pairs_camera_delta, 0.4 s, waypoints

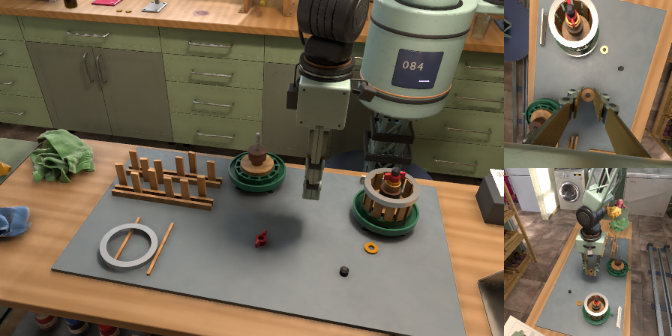R 121 29 848, -1 79 61, -17 60 -78, 31. Camera 687, 1 -78 -62

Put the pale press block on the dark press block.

position x=-87 y=-120 z=+72 rotation rx=+1.0 ry=-0.1 rz=+0.1 grip=-9
